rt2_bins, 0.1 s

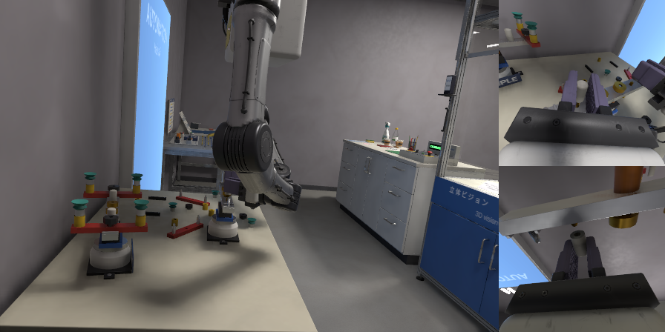R 45 -138 186, 100 0 0, 0 100 0, 17. L 47 23 186, 86 -50 0, -50 -86 0, 17. Base. Camera 134 1086 439, -13 -98 -18, -99 11 10

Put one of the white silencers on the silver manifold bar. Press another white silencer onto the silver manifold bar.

0 128 128 125 128 128 128 255 128 128 124 128 128 128 255 128 128 128
